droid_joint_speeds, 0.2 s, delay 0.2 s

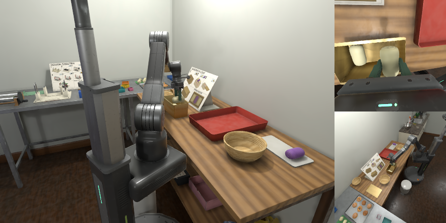R joints -39 54 60 -5 75 62, 574 315 133, -7 -16 -98, -34 -92 18, 45. Torso joints 509. Base. Camera -434 -629 615, 63 67 -39, 72 -69 -1

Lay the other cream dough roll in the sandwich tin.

[0.01, 0.19, 0.09, -0.01, -0.28, 0.02, 0.60, 0.000, 0.000, 0.000, 0.00]
